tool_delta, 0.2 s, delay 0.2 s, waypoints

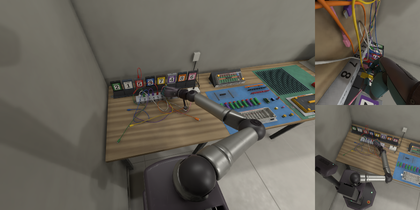R 63 693 680, -25 41 88, -97 -3 -26, 5, tips 17 33 106, 18 60 109, 7 46 62, -10 43 56, -22 41 51. Base. Camera 760, 0 79 61, 100 0 0

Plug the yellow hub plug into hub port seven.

R507498502497495503495t501510495i502488494m500500500r500500500l500500500 B499500500
